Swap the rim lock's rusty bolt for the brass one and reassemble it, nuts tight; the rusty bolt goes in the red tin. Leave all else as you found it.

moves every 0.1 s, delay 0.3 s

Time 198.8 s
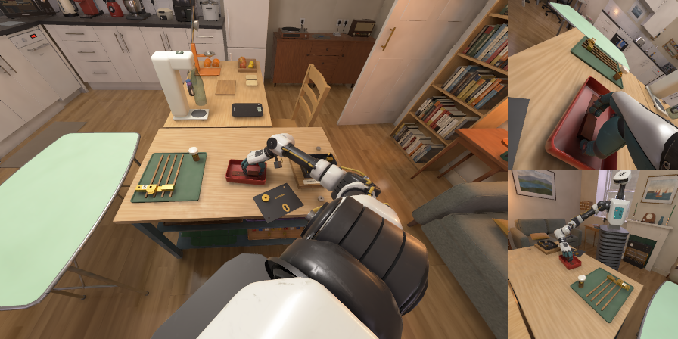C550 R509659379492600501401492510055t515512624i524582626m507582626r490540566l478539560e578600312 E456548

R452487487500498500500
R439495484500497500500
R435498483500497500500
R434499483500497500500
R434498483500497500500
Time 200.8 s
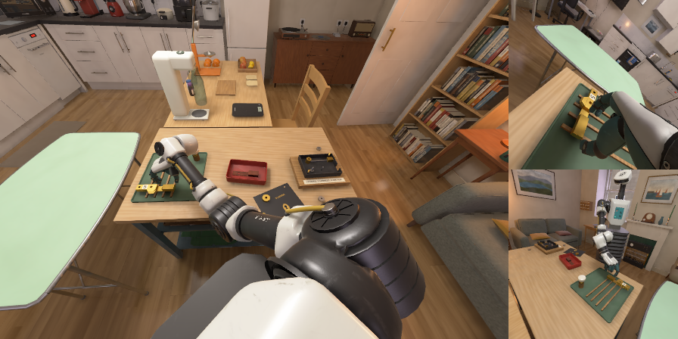C550 R417650357492600499400492496055t515512624i524582626m507582626r490540566l479539560e492613298 E456548

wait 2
R501493499
R501489499
R500486499
R500487499
R499491498
hold
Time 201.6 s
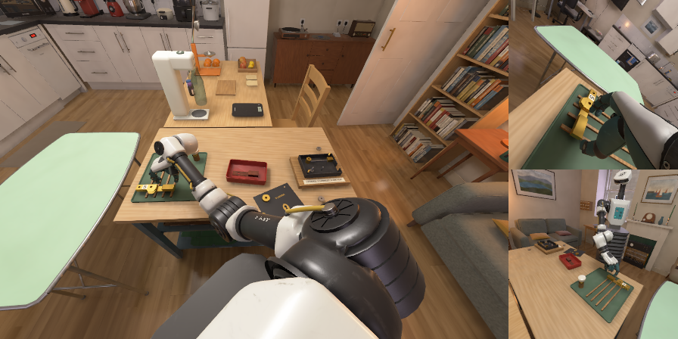C550 R417648357491600499400491496055t515512624i524582626m507582626r490540566l479539560e492613298 E456548

hold
hold
B501500501
B505502508
B514506522
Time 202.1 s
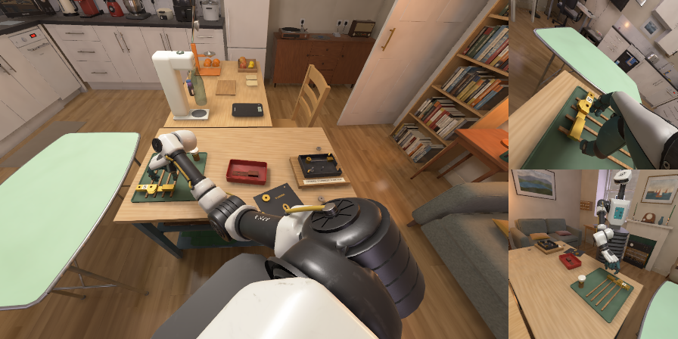C550 R417645357491600499400491496055t515512624i524582626m507582626r490540566l479539560e492612298 E456548

B525510538
B534514551
B540517561
B541518564
B541518564
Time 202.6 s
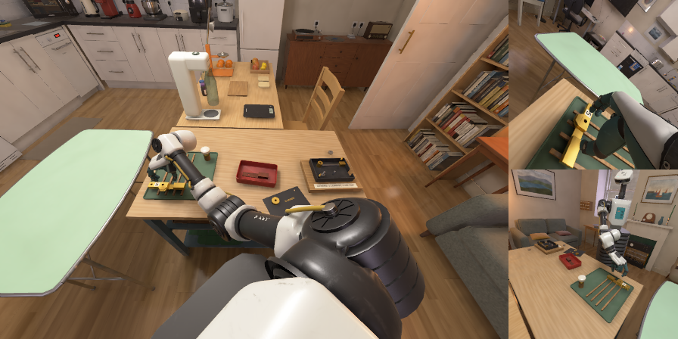C550 R416644357491600500401491496055t515512624i524582626m507582626r490540566l479539560e492612299 E456548

B536516557
R503496498501500500500 B530513547
R503497498 B520508532
B510504516
hold
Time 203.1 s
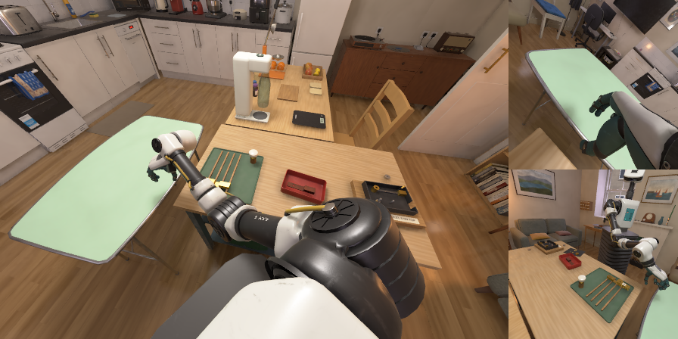C550 R417645356491600499400491496055t515512624i524582626m507582626r490540566l479539560e492612297 E456548

hold
hold
hold
hold
hold
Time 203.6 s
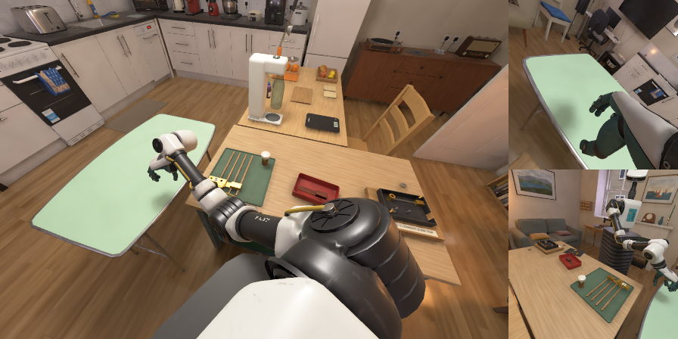C550 R417645357491600500400491496055t515512624i524582626m507582626r490540566l479539560e492613298 E456548

hold
hold
hold
hold
E499500
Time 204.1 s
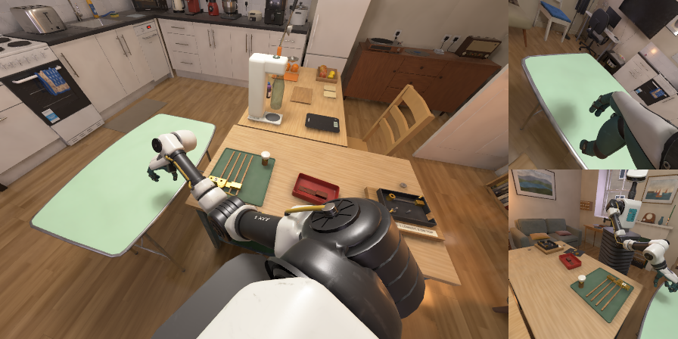C550 R417645357492600500400492496055t515512624i524582626m507582626r490540566l479539560e492612298 E456548

E485501
E458502
E423504
E395505
E382506
E390506
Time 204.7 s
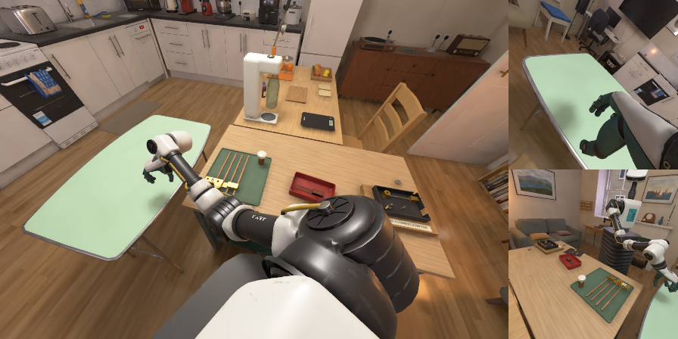C550 R411645352492600499401492491055t515512624i524582626m507582626r490540566l479539560e488612297 E453548

E416504
hold
hold
hold
hold
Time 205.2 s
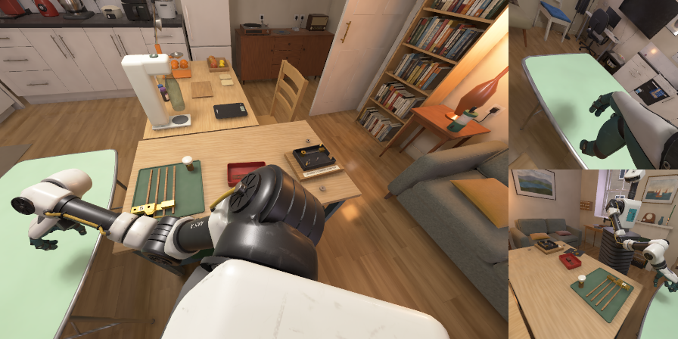C551 R361645288493600495419491442055t515512624i524582626m507582626r490540566l479539560e455612280 E422550

hold
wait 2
R501493499
R501489499
hold
R501495499
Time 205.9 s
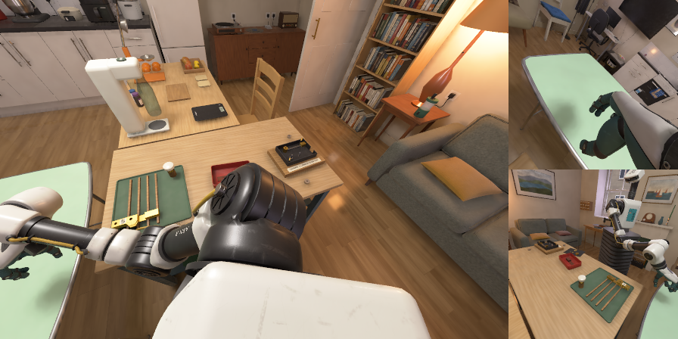C551 R357645276493600495424491435055t515512624i524582626m507582626r490540566l479539560e451612276 E418550

hold
hold
B498503501
B493512503
B487522505
B483528506
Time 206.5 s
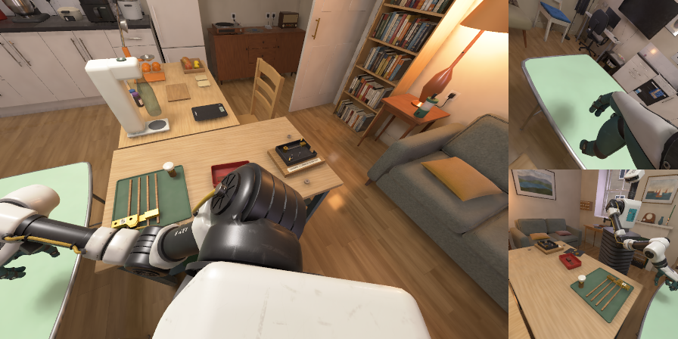C551 R357642276493600495424491435055t515512624i524582626m507582626r490540566l479539560e451612276 E418550

B485524505
B492513503
hold
hold
hold
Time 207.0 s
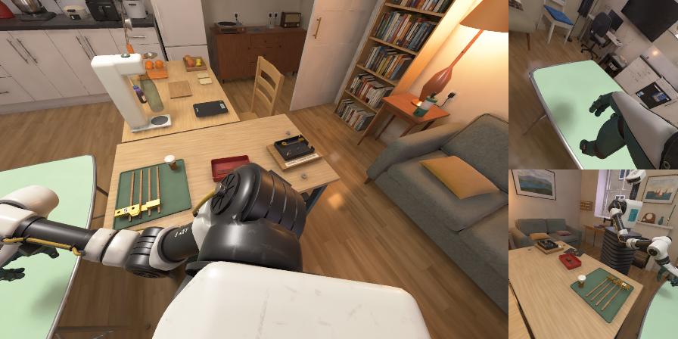C551 R357642275493600495424492435055t515512624i524582626m507582626r490540566l479539560e452612274 E418550

hold
hold
hold
hold
hold
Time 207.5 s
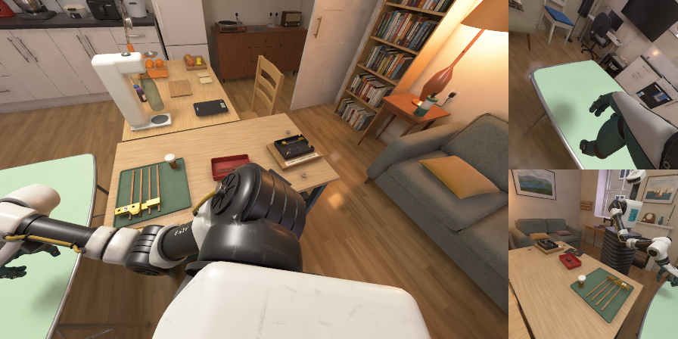C551 R357643276494600494424491436055t515512624i524582626m507582626r490540566l479539560e451612275 E418550

hold
hold
hold
R501497499
R503491502500504500500
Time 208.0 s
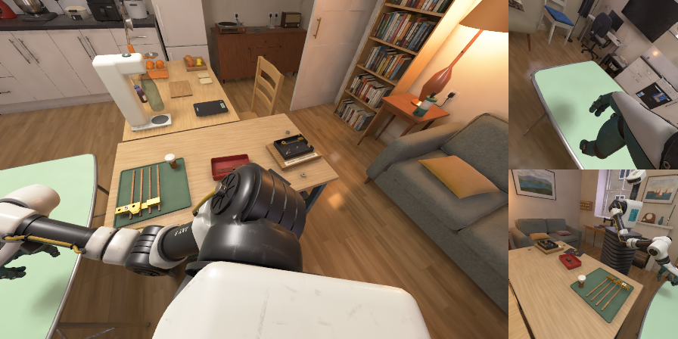C551 R357643276493600494424491435055t515512624i524582626m507582626r490540566l479539560e451612276 E418550

R505485507500509500500t500505500i500495500m500495500
R509487515501519500500
R513493522501528499500t500505500i500495500m500495500
R515498527500534499500t500504500i500495500m500495500
R516498530500537499500t499500500i500499500m500499500
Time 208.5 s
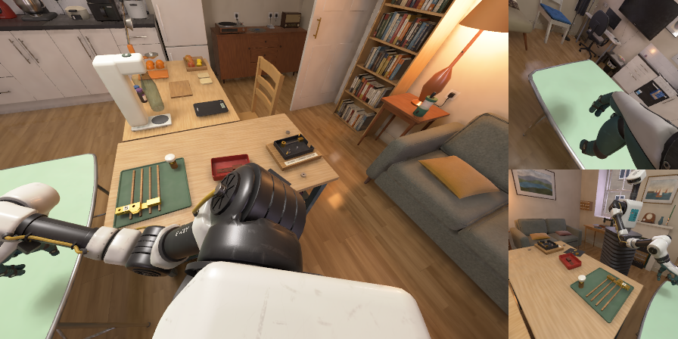C551 R357640277493600495421491439053t515513625i524581626m507581626r490540566l479539560e452613276 E418550

R516499530501537499500t500508499i499496499m500496499r500500499l500500499
R516499530501538498500t500502500i500499500m500499500r499500500l501500500
R516498530501537498500t501508499i499495500m500495499r500500499l500500499
R516498531500537499500t500499500i500501500m500501500r500500501l501500500
R516498531500538499500t500498500i500501500m500501500
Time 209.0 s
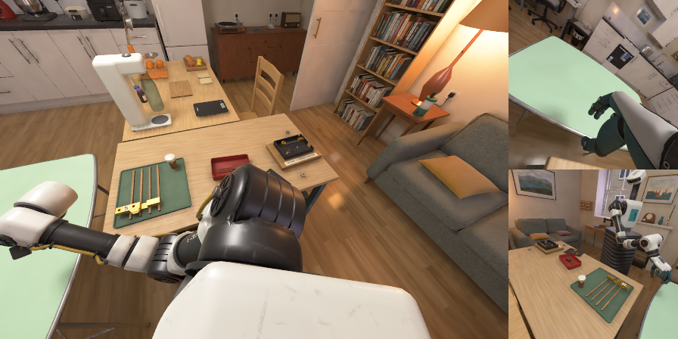C551 R363639289493600498402493482042t515518625i524575626m507575626r490540566l479539560e461620273 E418550

R516499531500538499500
R516499531500538498500
R516499531500538498500
R516499531500538498500
R515501530500536499500
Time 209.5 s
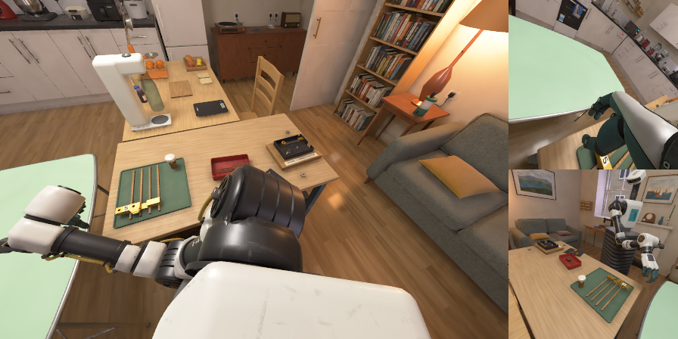C551 R371639306495600502413495548037t515521624i524573625m507573625r490540566l479539559e465622271 E418550

R513510526500531499500
R510520520500524500500
R507526511500515500500
R504523505500507500500
R502514500
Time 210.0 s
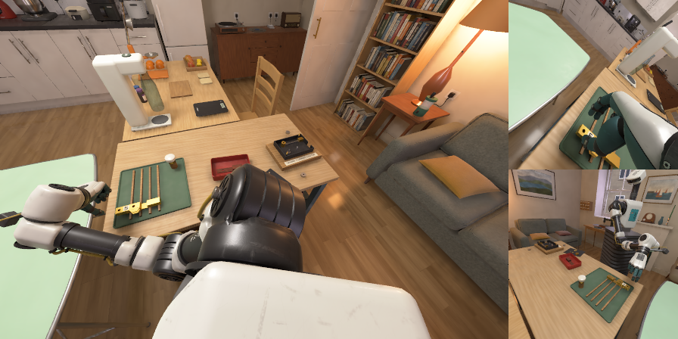C551 R378639319498600503451497587038t515521624i524573625m507573625r490540566l479539559e462621275 E418550

R501505499
R500499499500500500500
hold
hold
R501498499
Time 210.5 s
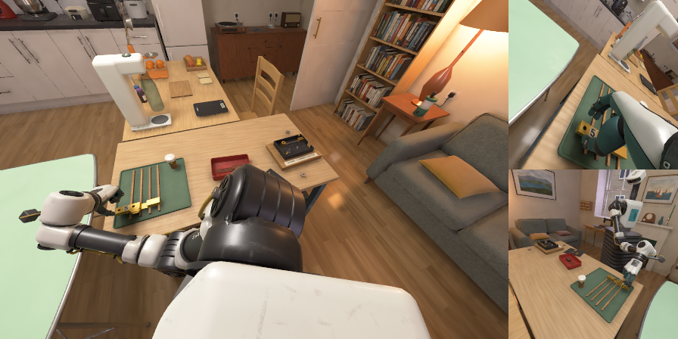C551 R380650324499600502468498595038t515521624i524573625m507573625r490540566l479539559e464622277 E418550

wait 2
R502504500
R503511502
R503516502
R502517501
R502516500
R502515499
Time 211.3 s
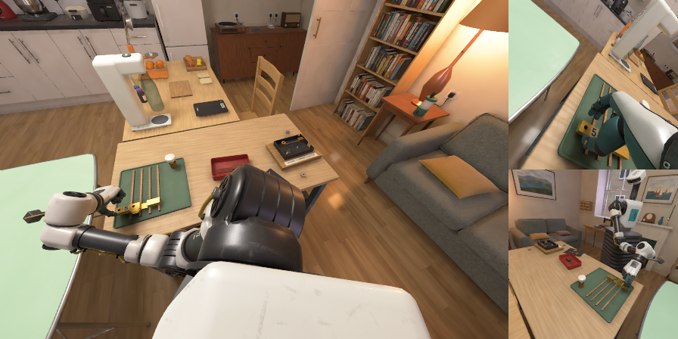C551 R381652324499600502468498595038t515521624i524573625m507573625r490540566l479539559e464622277 E418550

R501511499
R500508499
R500504499
hold
hold
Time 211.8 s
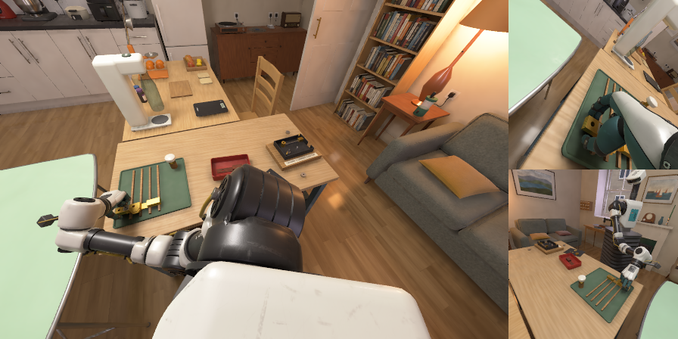C551 R381660325499600502468498595038t515521624i524573625m507573625r490540566l479539559e466623277 E418550

Rt500504500i500495500m500495500
hold
Rt500504500i500495500m500495500
Rt500504500i500495500m500495500
Ri500495500m500495500
Rt500503500i500495500m500495500
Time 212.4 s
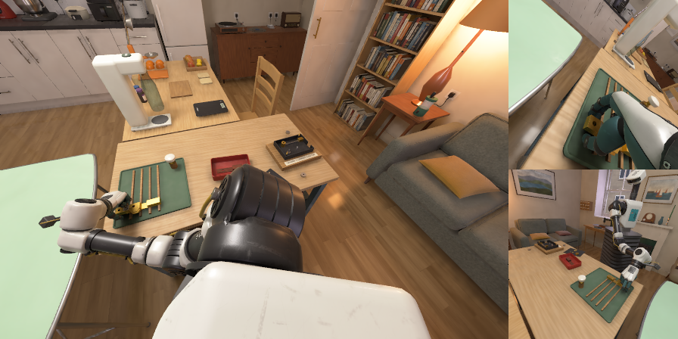C551 R381661325499600502468498595031t515523624i524570625m507569625r490540566l479539559e466623277 E418550

Rt500499500i500497500m500501500
Rt500506499i500498499m500498499r500500499
Rt501513497i499495498m499494498r500500497l500500498
Rt501518495i499493497m499492497
Rr500500497l500500497
